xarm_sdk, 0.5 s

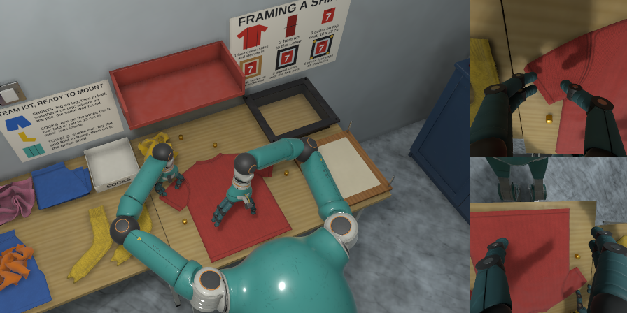R 328 45 164, -21 24 -95, 1 97 24, 126, tips 0 -75 146, 12 74 147, -12 74 147. L 594 204 55, -1 0 -100, -1 -100 0, 36, tips 0 27 145, 12 -26 147, -12 -26 147. Base. Camera -312 346 1491, 53 -25 -81, -41 -91 1
right.set_servo_cartesian([328.5, 44.6, 164.0, 165.8, -11.8, -177.6])
right.set_gripper_position(850)
right.move_thumb(0.0, -74.9, 145.6)
right.move_index(11.5, 73.6, 146.7)
right.move_middle(-11.5, 73.6, 146.7)
left.set_servo_cartesian([594.4, 204.1, 55.3, -179.8, 0.4, -0.5])
left.set_gripper_position(243)
left.move_thumb(0.0, 27.2, 145.5)
left.move_index(11.5, -25.9, 146.7)
left.move_middle(-11.5, -25.9, 146.7)
base.move(0.0, 0.0, 0.0)

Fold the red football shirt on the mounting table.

right.set_servo_cartesian([314.0, 56.5, 150.5, 175.1, -5.1, -178.4])
left.set_servo_cartesian([594.1, 204.0, 55.2, -179.8, 0.4, -0.5])
left.set_gripper_position(244)
left.move_thumb(0.0, 27.6, 145.7)
left.move_index(11.5, -26.1, 146.6)
left.move_middle(-11.5, -26.1, 146.6)
